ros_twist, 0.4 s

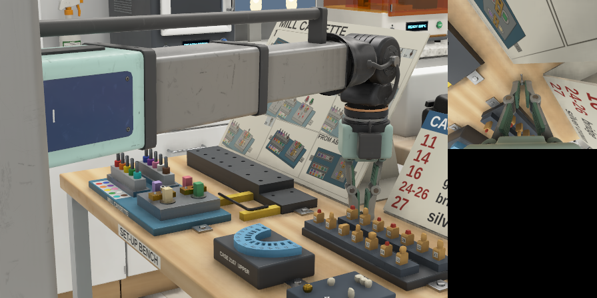R 289 -739 15, 0 0 -100, -52 -86 0, 9. Camera -529 -24 390, 84 -49 -25, -50 -86 -1

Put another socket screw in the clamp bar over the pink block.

twist: {linear: {x: 0.000, y: 0.000, z: 0.017}, angular: {x: 0.00, y: 0.00, z: 0.00}}
gripper: {position: 0.006}
